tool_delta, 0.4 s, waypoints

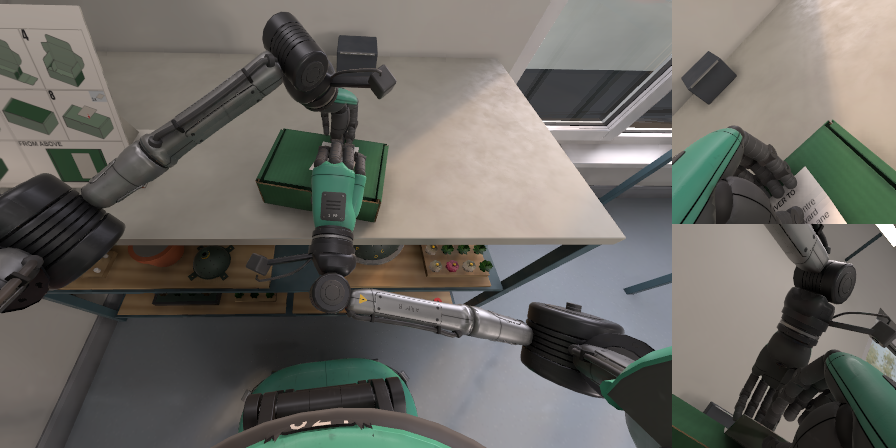R -3 315 323, 6 38 92, 3 -92 38, 22, tips 15 25 124, 20 62 125, 4 62 125, -12 63 122, -27 65 110. L 21 339 398, 6 100 -8, -38 -5 -92, 16, tips 15 -31 125, 21 -62 126, 4 -61 125, -12 -63 122, -27 -65 109. Base. Head -6 46. Camera 1206, 2 84 53, 100 -2 0

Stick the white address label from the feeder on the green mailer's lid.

R503495479500501500496t500505500i501501501m500500500r500500500l500499500 L498500509499500500505t499500500i500500500m499488505r500500500l500500500 B500500500 E501500
